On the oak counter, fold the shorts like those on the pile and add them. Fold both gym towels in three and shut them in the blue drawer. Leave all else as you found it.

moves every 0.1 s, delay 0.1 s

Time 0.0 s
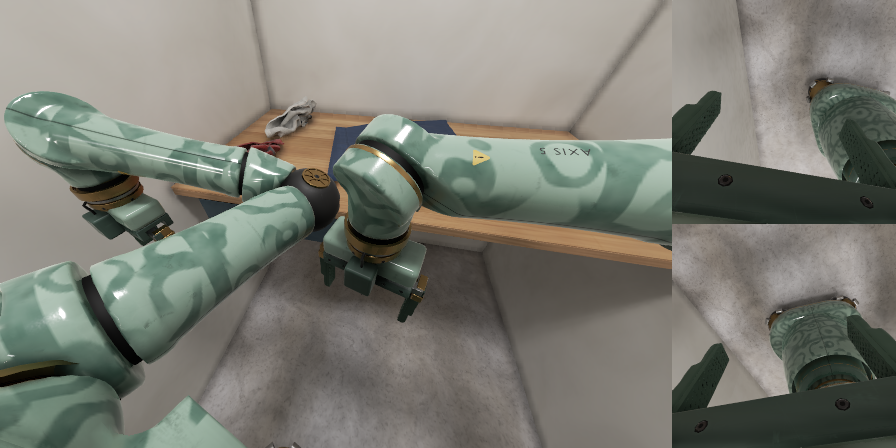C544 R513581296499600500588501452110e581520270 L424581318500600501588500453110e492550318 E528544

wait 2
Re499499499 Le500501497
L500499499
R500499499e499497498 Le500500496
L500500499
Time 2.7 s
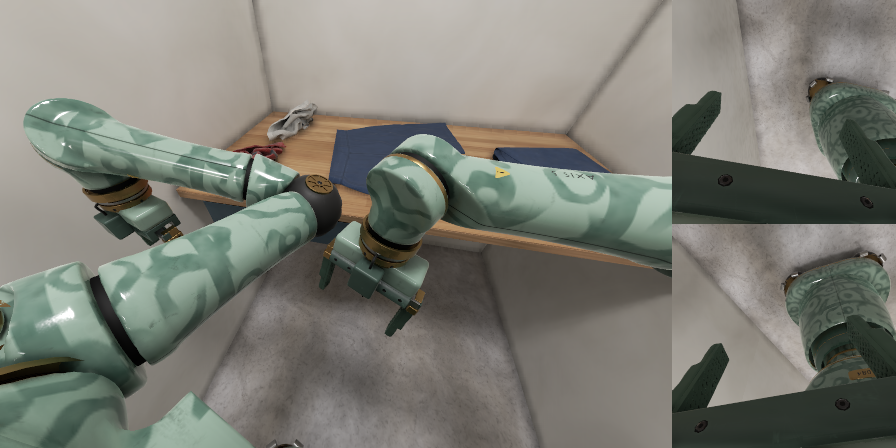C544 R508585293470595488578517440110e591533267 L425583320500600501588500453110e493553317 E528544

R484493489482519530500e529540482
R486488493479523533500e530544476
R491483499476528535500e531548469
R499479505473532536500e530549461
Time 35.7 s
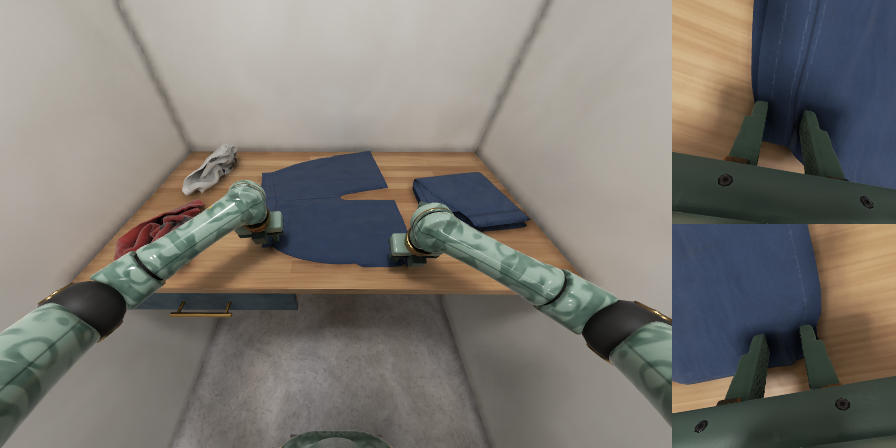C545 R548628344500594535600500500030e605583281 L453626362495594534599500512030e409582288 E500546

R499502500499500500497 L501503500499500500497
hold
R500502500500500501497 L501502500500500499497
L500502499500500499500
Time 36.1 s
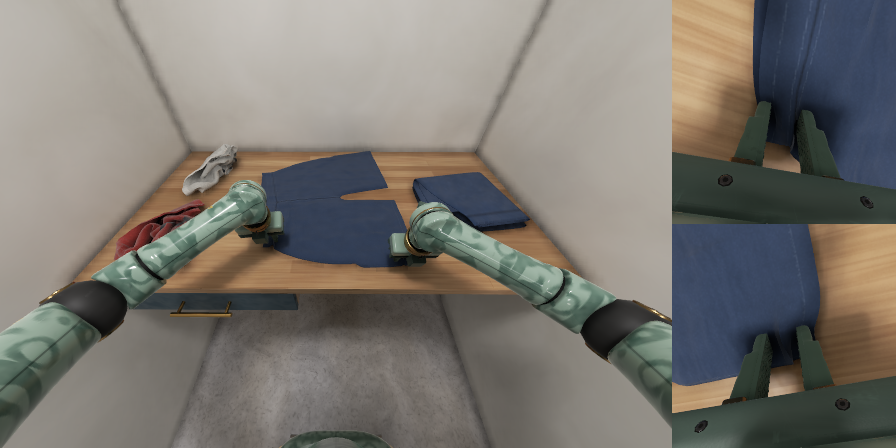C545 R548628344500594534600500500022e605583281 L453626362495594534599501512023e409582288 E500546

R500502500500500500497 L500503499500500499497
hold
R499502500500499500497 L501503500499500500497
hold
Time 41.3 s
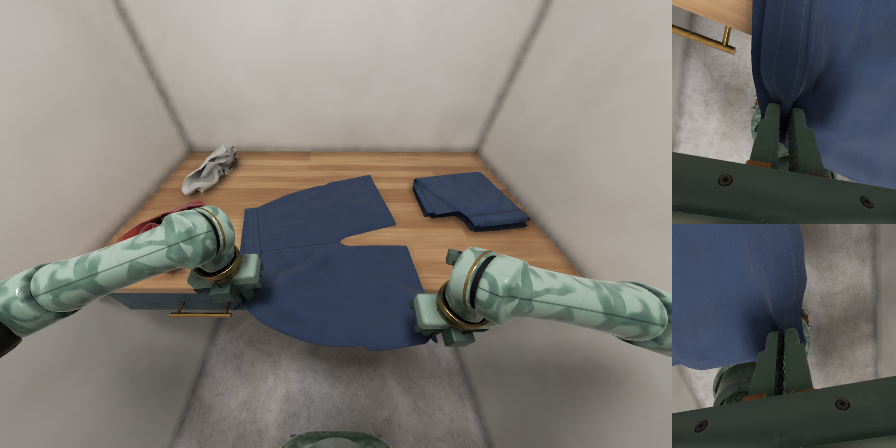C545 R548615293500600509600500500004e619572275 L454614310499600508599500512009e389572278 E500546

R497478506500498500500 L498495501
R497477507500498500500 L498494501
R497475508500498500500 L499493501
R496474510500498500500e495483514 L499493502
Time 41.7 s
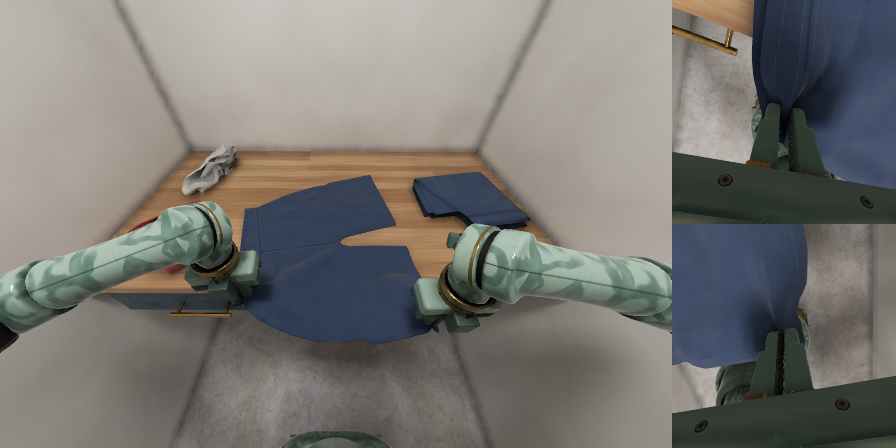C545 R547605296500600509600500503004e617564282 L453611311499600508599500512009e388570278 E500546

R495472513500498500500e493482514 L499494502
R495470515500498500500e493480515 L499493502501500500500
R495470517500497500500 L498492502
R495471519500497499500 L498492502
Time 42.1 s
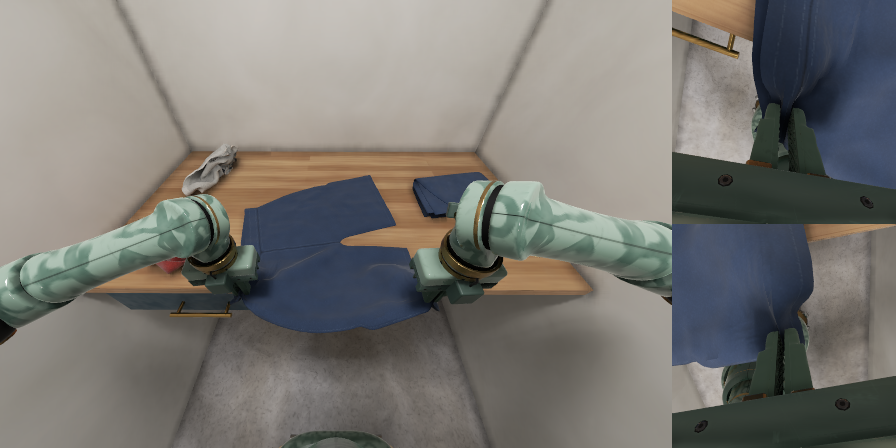C545 R545593303499600508600500506004e614555288 L452608312499600509599500512009e388568279 E500546

R495470522500497499500 L499492503
R495471523500497500500 L499492503
R495474524 L499493503
R496477525501498500500e489488509 L499493503500499500500
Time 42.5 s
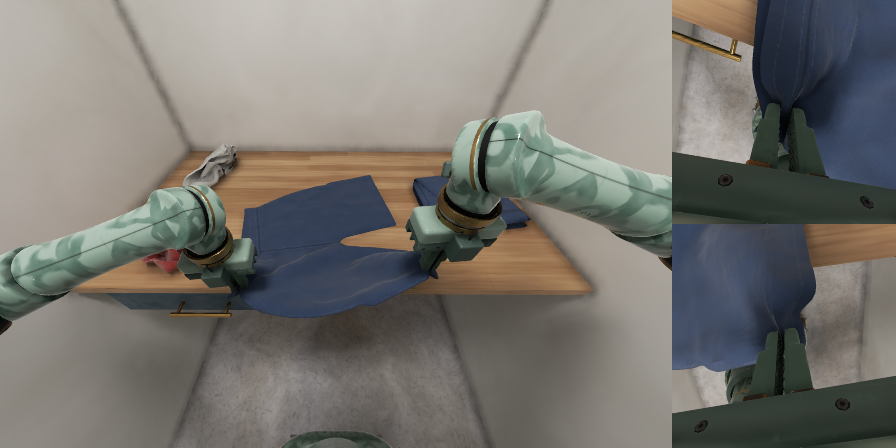C545 R543581312500600508600500510004e611546293 L452605313499600509599500512009e387566280 E500546

R496479525501498500500e489491509 L499493504
R497481525501498500500 L500494503
R497484523500498500500 L500495502
R497486521500498500500e493486505 L500495502
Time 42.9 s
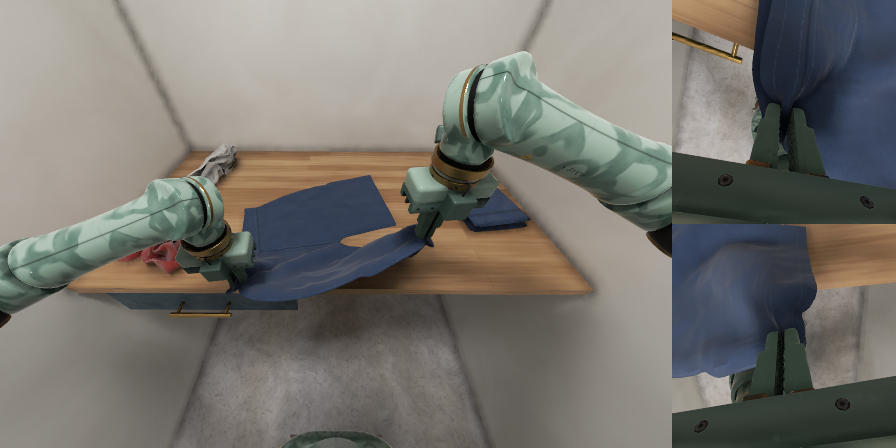C545 R541573323499600508599500513004e606542296 L452603315499600509599500513009e388564281 E500546

R498488519 L500496502
R498489517501499500500 L500496502
R499494510
hold
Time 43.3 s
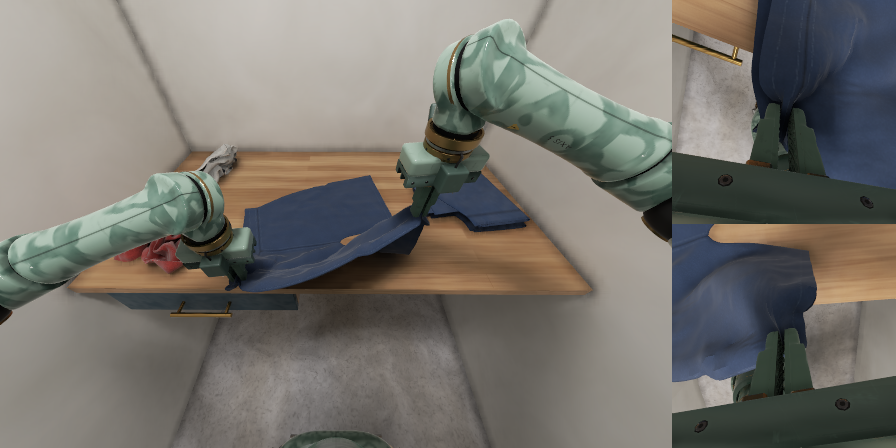C545 R540570330499600508599500514004e603539298 L452602316499600509599500513009e388563282 E500546

R500499499
hold
hold
hold
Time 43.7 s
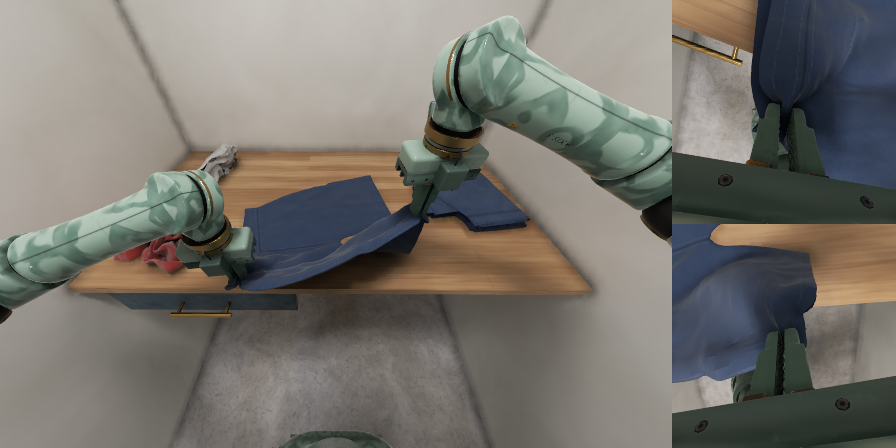C545 R540570330499600508599500514004e603539298 L452602316499600509599500513009e388563282 E500546

hold
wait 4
B502500500
B504500501
B506499502
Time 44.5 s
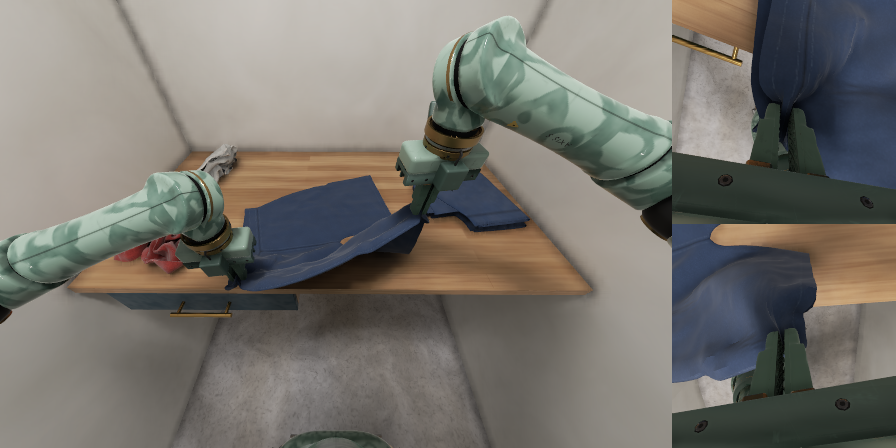C545 R540570330499600508599500514004e603539298 L452602316499600509599500513009e388563282 E500546

B508499503
B511499503
B513499503
B515498503
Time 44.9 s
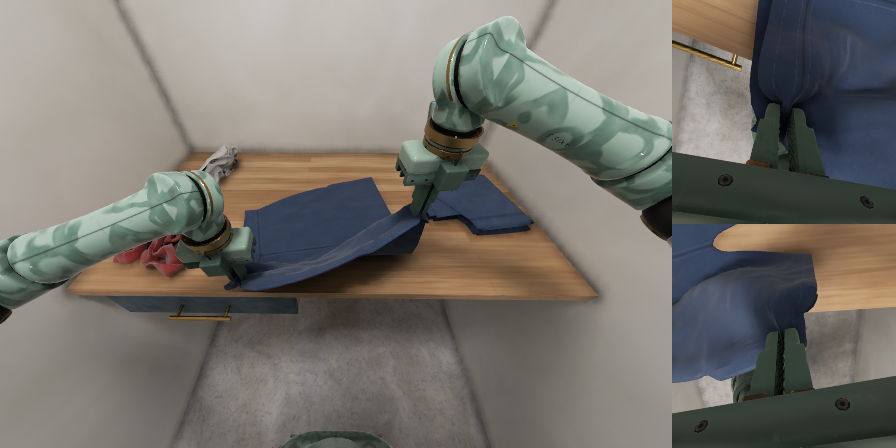C545 R540570330499600508599500514004e603539299 L452602316499600509599500513009e388563283 E500546

B516498504
B518498505
B520498506
B521498506
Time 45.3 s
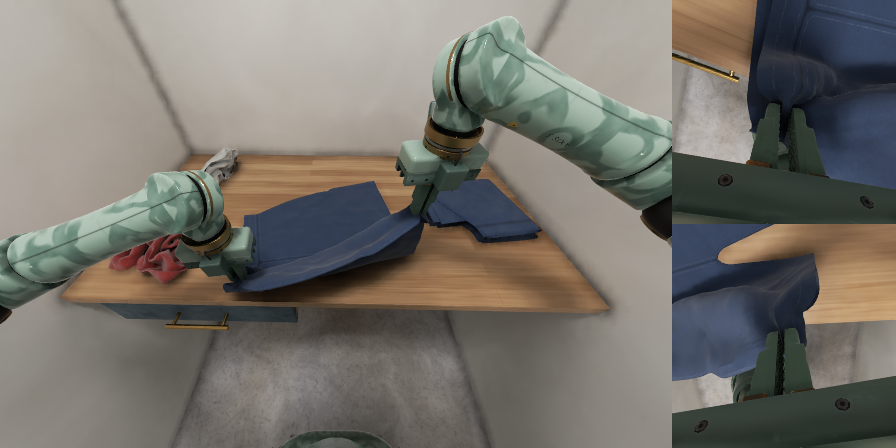C545 R540570330499600508599500514004e603539300 L452602316499600509599500513009e388563283 E500546

B523497506
B524497506
B525497506
B526498507
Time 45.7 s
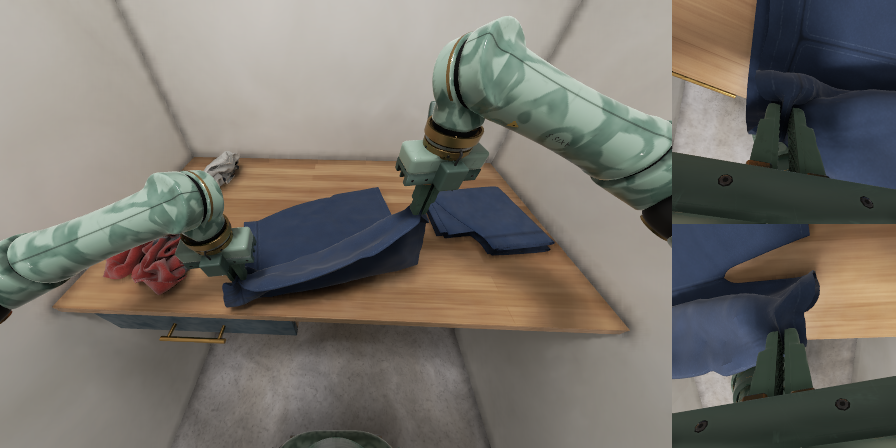C545 R540570330499600508599500514004e603539298 L452602316499600509599500513009e388563282 E500546

B526497507
B527497507
B527497507
B527497507
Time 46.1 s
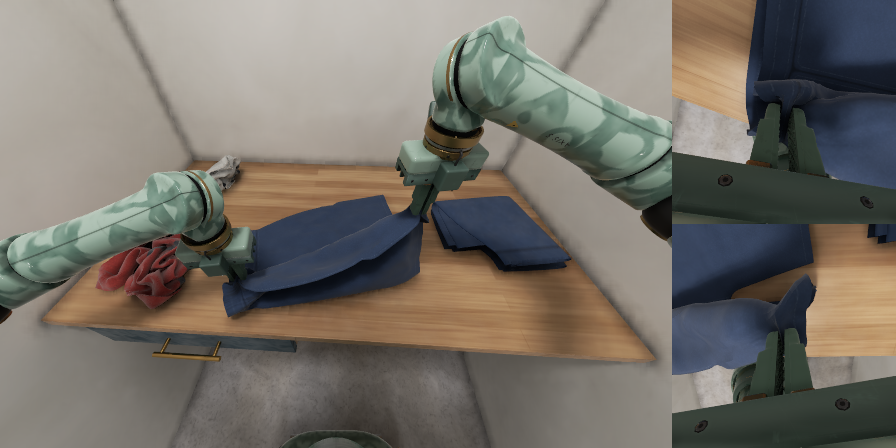C545 R540570330499600508599500514004e603539300 L452602316499600509599500513009e388563283 E500546

B527497507
B527497507
L500499499500499500496 B527498507
B526498507
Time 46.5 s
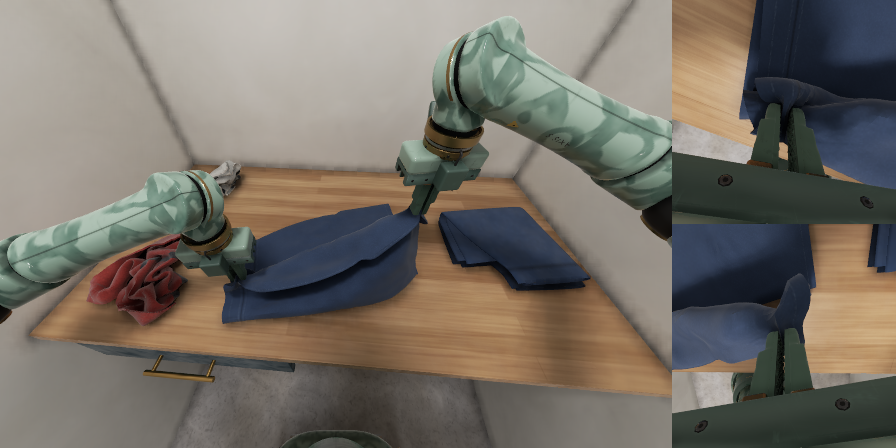C545 R540570330499600508599500514004e603539300 L452602316499600509599500513008e388563283 E500546

L500500500500500499497 B525497507
B524497507
B523497506
B522498506
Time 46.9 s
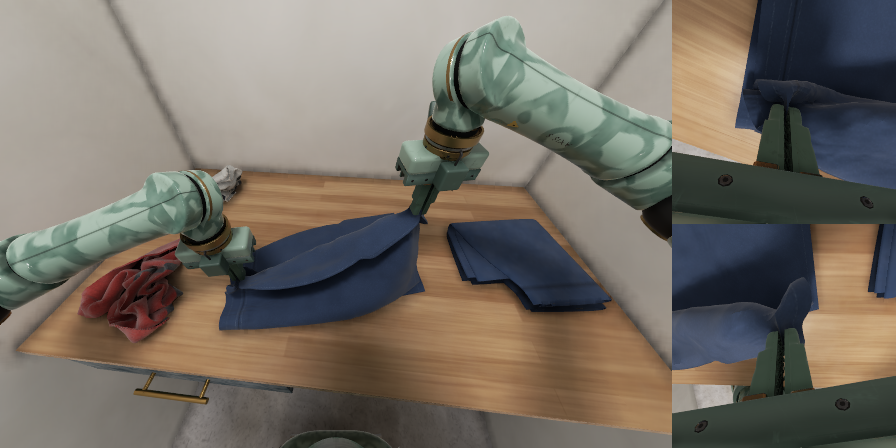C545 R540570330499600508599500514004e603539300 L452602316499600509599499514003e388563282 E500546

B521498505
B519498505
B517498504
L500499499 B515498504
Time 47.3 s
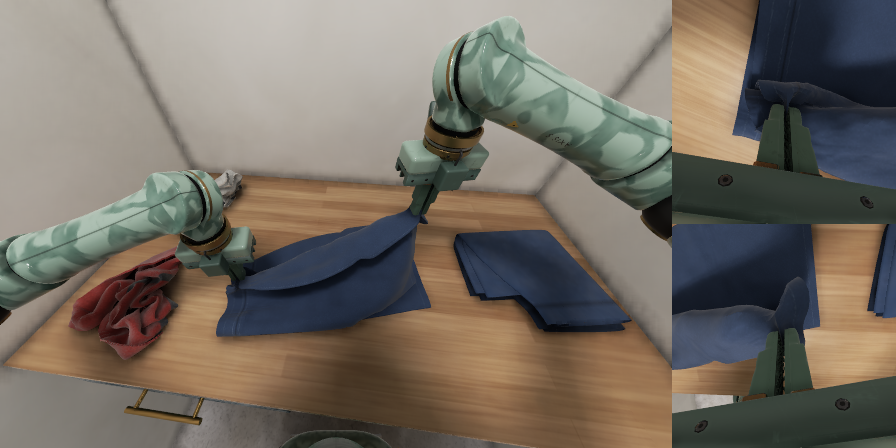C545 R540570330499600508599500514004e603539299 L452602316499600509599499514003e388563282 E500546

B513499504
B511499503
B509499502
B507499502
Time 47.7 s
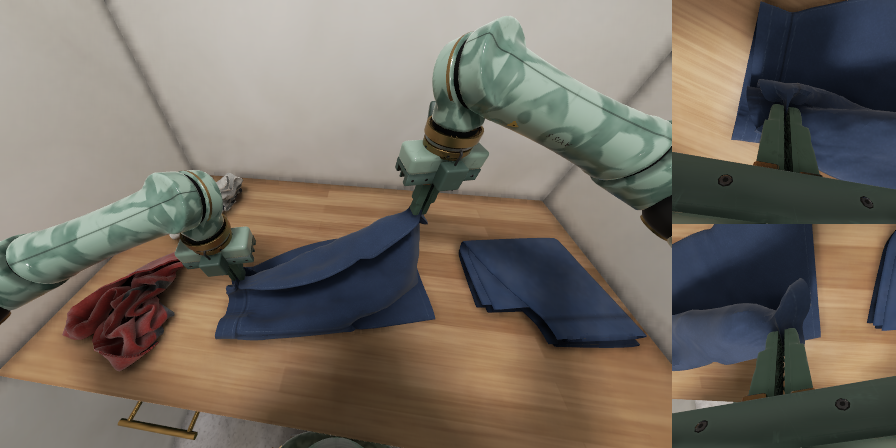C545 R540570330499600508599500514004e604539299 L452602316500600509599499514003e388563282 E500546

B505500502
hold
hold
hold
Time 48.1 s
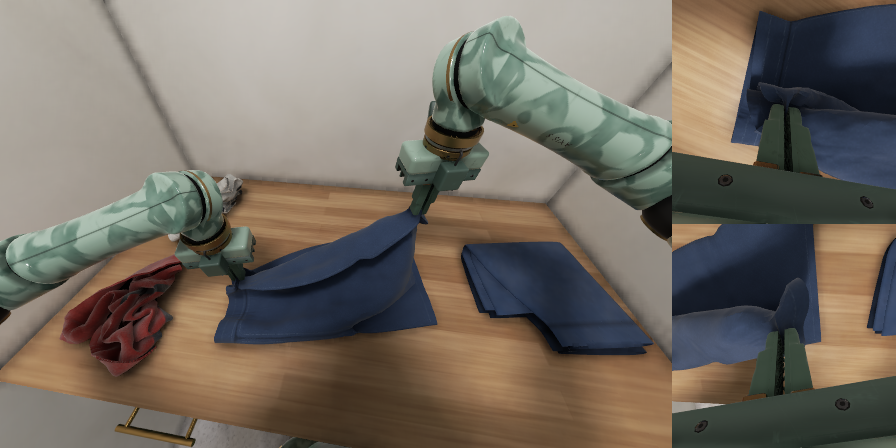C545 R540570330499600508599500514004e603539298 L452602316499600509599499514003e388563281 E500546

hold
hold
hold
hold
hold
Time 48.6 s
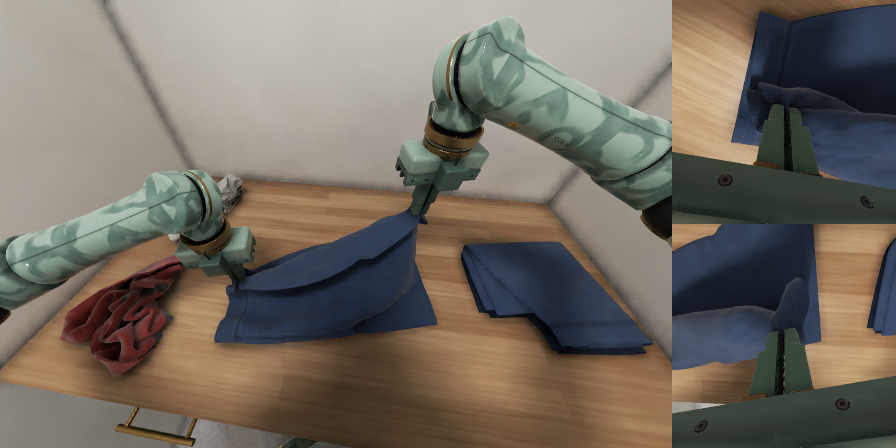C545 R540570330499600508599500514004e603539298 L452602316499600509599499514003e388563281 E500546

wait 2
R501498488499500500500 L500497495498501500500
R503496476498500500500 L501495490497501500500
R504495468497500499500 L501494487496502500500
R503495467495500499500 L502494487495502500500
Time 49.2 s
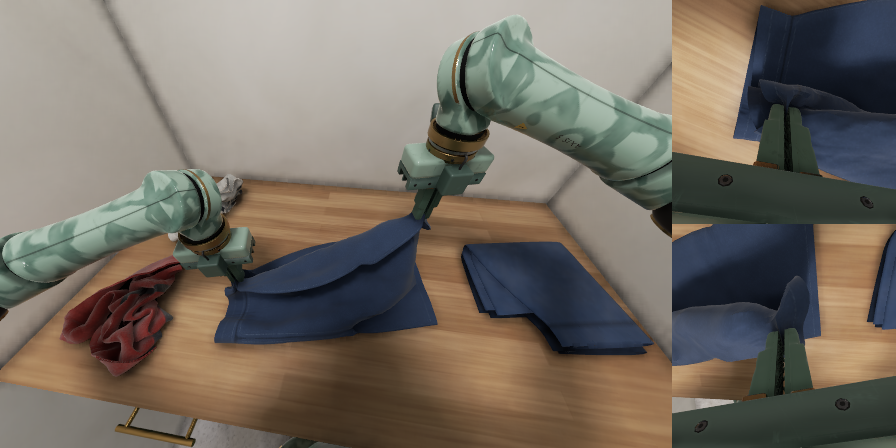C545 R541569324499600507599500514004e606536296 L452601313500600506599500513003e387562282 E500546

R503496467494500499500e508491494 L501495487493502499500
R503497468494500499500 L501495487492503499500
R503498471494500499500 L501496488492503499500
R503498476494500499500 L501497489492503500500
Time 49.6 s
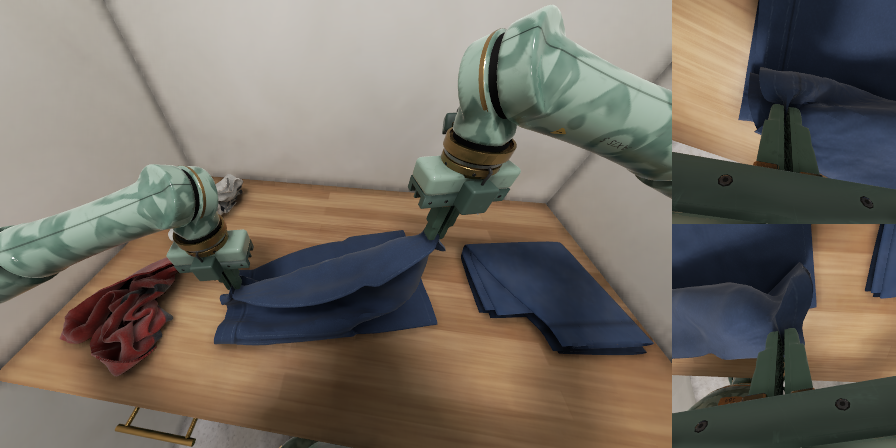C545 R542568310501600499599499514004e610532294 L452599308501600496600500509003e387559282 E500546

R502498484493500500500 L501499492492503500500
R501501490493500500500 L501500495492503499500
R501507496493500499500e499497500 L500503497492502499500
R500513499492500498500 L500507497492501499500
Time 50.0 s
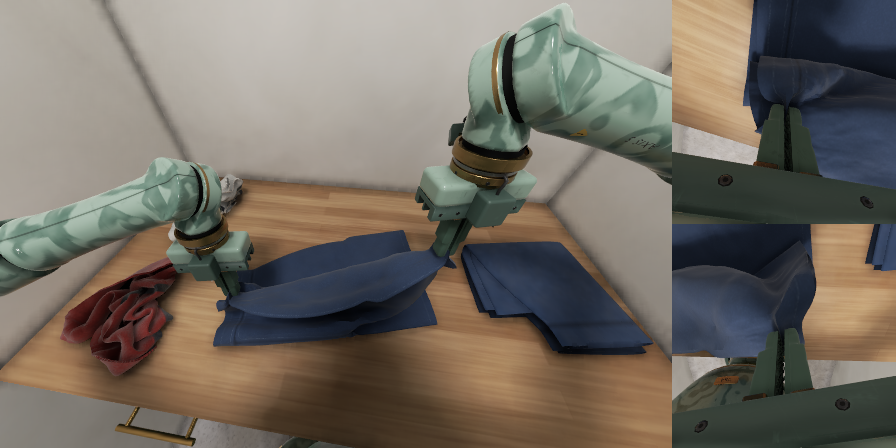C545 R543567305501600491599500514004e610531293 L453599306501599486600500505003e387558284 E500546

R500517502492500499500 L500510498493500500500
R500518503494500500500 L500510499494500500500
R500511502497500500500 L500506499
L500502499
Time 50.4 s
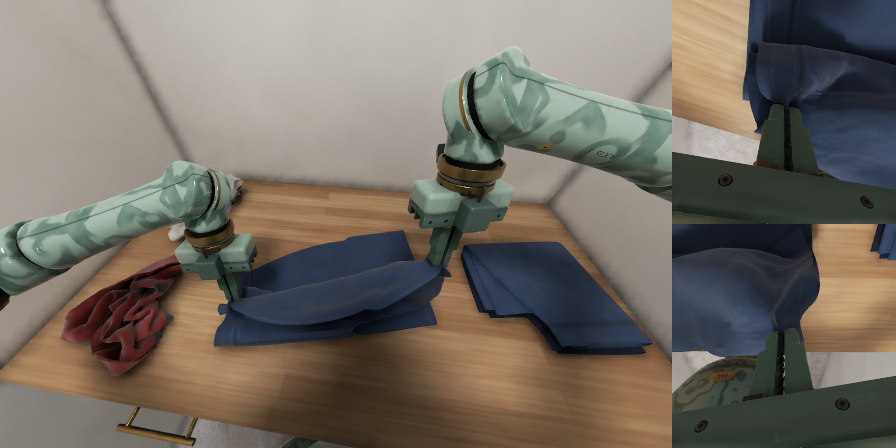C545 R543575305503598480599500513004e609534294 L453603305501597474600500505003e389560284 E500546

L500500499500500500500
hold
hold
hold
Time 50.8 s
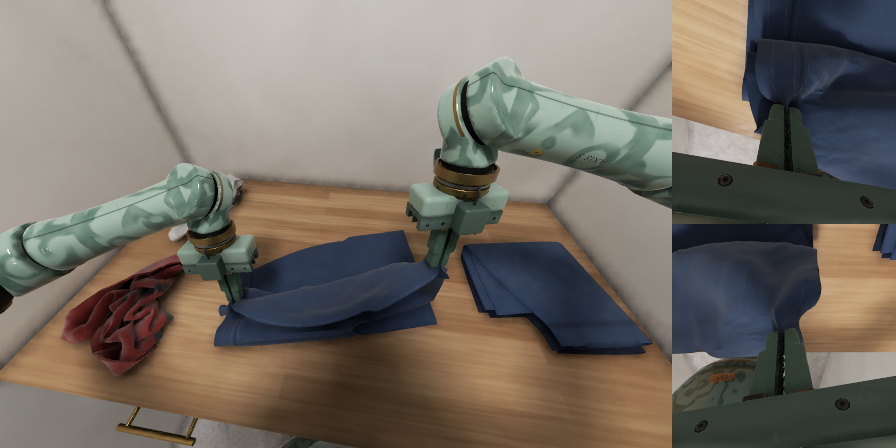C545 R543575305503598480599500513004e609534294 L453603305501597474600500505003e389560284 E500546

hold
hold
R500494498501500500500 L500495497502500500500
R500487496503500500500 L500490494503500500500
R500482493504500500500 L499486491505500500500e495495497
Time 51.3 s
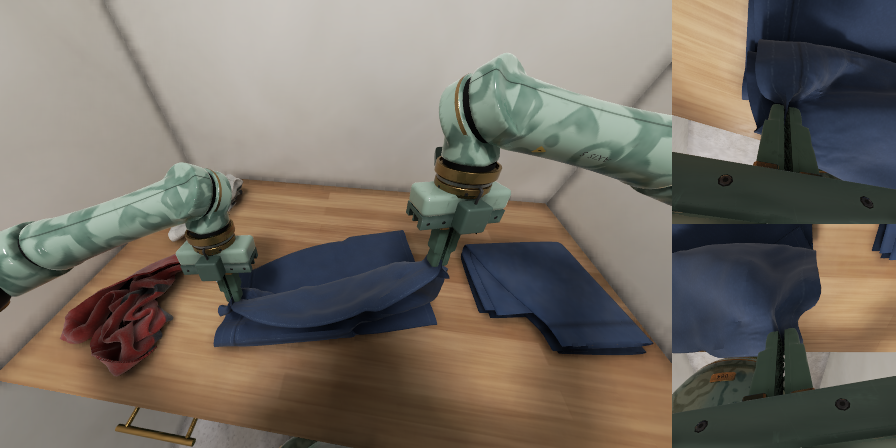C545 R543573305503598482599500513004e609532294 L453602304501597477600500505003e388559284 E500546

R500481490505500501500 L500486489506500501500
R500482488506500501500 L500486487506500501500
R500483485506499501500 L500486485506500500500
R500486483505499501500 L500488484505500500500
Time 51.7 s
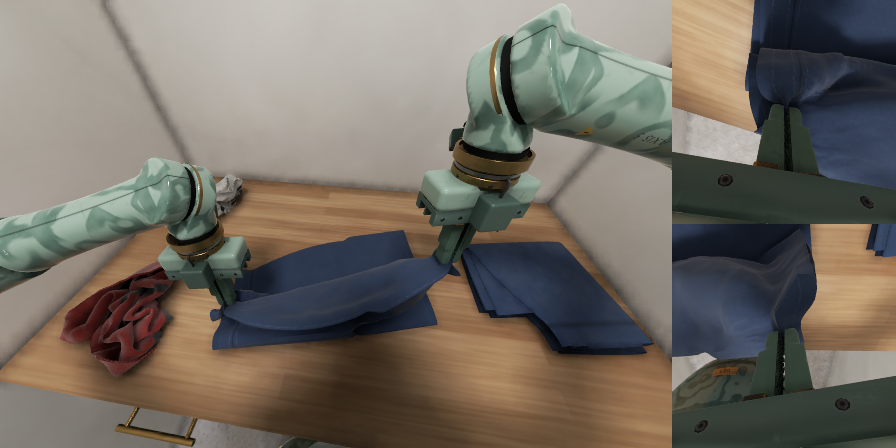C545 R543566301502599489599500513004e611527292 L453596300501599484600500505003e386557283 E500546

R500489482504500500500 L500491484504500500500
R500492484504500500500 L500494486503500500500
R500495486503500500500e502497498 L500495489502500500500
R500497491 L500497493
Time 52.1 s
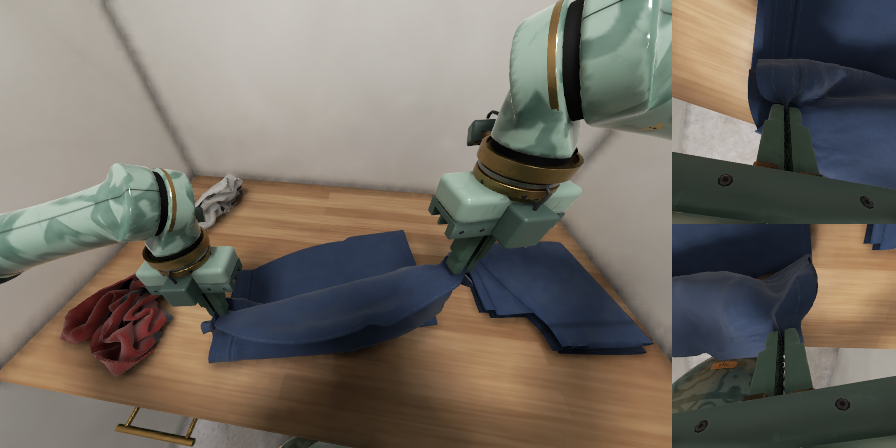C545 R543562294501600496599500514004e613522290 L453593293501600491600500505003e384553281 E500546

hold
R500499500500500500500
hold
hold
